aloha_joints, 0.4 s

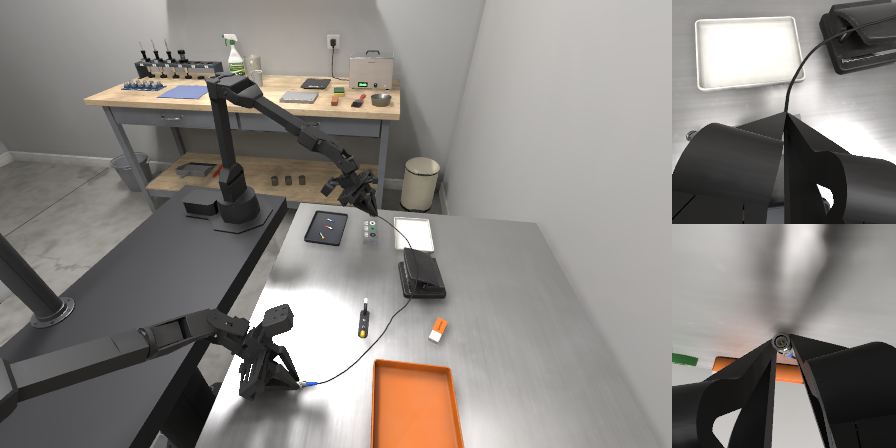R joints 62 37 84 -56 50 73, 433 -42 867, 71 -1 -70, -28 92 -29, 13. L joints 4 4 114 10 27 160, 518 425 945, 56 -11 -82, -26 -96 -4, 1. Camera 576 -293 1478, -18 76 -63, 98 22 -1
[0.064, 0.073, 1.995, 0.171, 0.476, 2.798, 0.01, 1.084, 0.646, 1.464, -0.973, 0.875, 1.270, 0.19]

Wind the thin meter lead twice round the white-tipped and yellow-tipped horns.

[0.093, 0.028, 1.776, 0.012, 0.651, 2.918, 0.00, 1.084, 0.646, 1.464, -0.973, 0.875, 1.270, 0.04]
